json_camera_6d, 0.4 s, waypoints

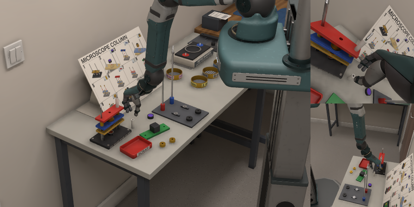R -94 31 2104, 0 85 53, -69 -38 61, 27, tips 16 25 124, 24 67 125, 6 68 125. Base. Camera 1220, 0 -85 -53
{"arm": {"position": [-0.094, 0.031, 2.104], "rotation": [-0.721, 0.365, -0.589, -0.693, -0.383, 0.611], "gripper": 0.027, "thumb": [0.016, 0.025, 0.124], "index": [0.024, 0.067, 0.125], "middle": [0.006, 0.068, 0.125]}, "base": [0.000, 0.000, 0.000]}

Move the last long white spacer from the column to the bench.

{"arm": {"position": [-0.126, -0.076, 2.022], "rotation": [-0.678, 0.386, -0.625, -0.735, -0.359, 0.575], "gripper": 0.027, "thumb": [0.016, 0.025, 0.124], "index": [0.024, 0.068, 0.125], "middle": [0.006, 0.068, 0.125]}, "base": [0.000, 0.000, 0.001]}
